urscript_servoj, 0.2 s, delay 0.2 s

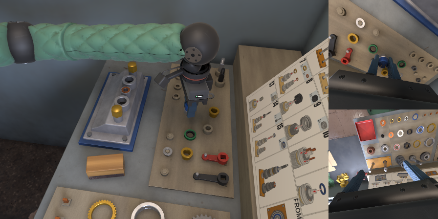R joints 109 43 -88 118 -71 96 -103, 633 -105 400, 0 0 -100, 0 100 0, 110. L joints 36 57 -26 94 64 -104 30, 763 573 75, 1 0 -100, -22 98 0, 24. Torso joints 667. Base. Camera 710 112 601, -2 65 -76, 100 6 2
servoj([1.8947, 0.7418, -1.5358, 2.0552, -1.2468, 1.6798, -1.8055]) # right
rq_move(0) # right
servoj([0.6278, 0.9957, -0.4597, 1.6340, 1.1104, -1.8116, 0.5253]) # left
rq_move(199) # left
set_torso([0.667])
set_base([0.000, 0.000, 0.0000])

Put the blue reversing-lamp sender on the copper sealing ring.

servoj([1.8945, 0.7420, -1.5359, 2.0536, -1.2466, 1.6805, -1.8072]) # right
servoj([0.5415, 1.1391, -0.4351, 1.7579, 1.2281, -1.7656, 0.8662]) # left
rq_move(255) # left
